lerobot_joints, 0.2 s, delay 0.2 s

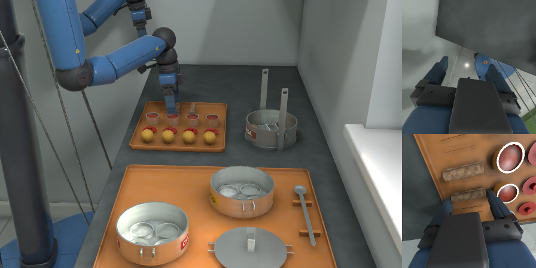R joints -38 -1 102 -5 -97 49, 385 -7 847, 12 -2 -99, -21 -98 0, 85. L joints 32 -16 139 0 -113 -32, 303 356 967, 15 9 -99, 1 -100 -9, 94. Torso joints 740. Base. Camera 275 -1475 1494, 12 88 -45, 99 -13 0
{"right_j1.pos": -37.6, "right_j2.pos": -0.7, "right_j3.pos": 102.3, "right_j4.pos": -5.2, "right_j5.pos": -97.0, "right_j6.pos": 48.7, "right_grip.pos": 91, "left_j1.pos": 32.2, "left_j2.pos": -15.5, "left_j3.pos": 138.6, "left_j4.pos": 0.0, "left_j5.pos": -113.2, "left_j6.pos": -32.2, "left_grip.pos": 100, "t1.pos": 740.4, "forward.pos": 0.0, "left.pos": 0.0, "turn_left.pos": 0.0}

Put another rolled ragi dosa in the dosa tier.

{"right_j1.pos": -37.6, "right_j2.pos": -0.7, "right_j3.pos": 102.3, "right_j4.pos": -5.3, "right_j5.pos": -96.9, "right_j6.pos": 48.7, "right_grip.pos": 84, "left_j1.pos": 32.2, "left_j2.pos": -15.5, "left_j3.pos": 138.6, "left_j4.pos": 0.0, "left_j5.pos": -113.2, "left_j6.pos": -32.2, "left_grip.pos": 100, "t1.pos": 740.4, "forward.pos": 0.1, "left.pos": -0.2, "turn_left.pos": 0.0}
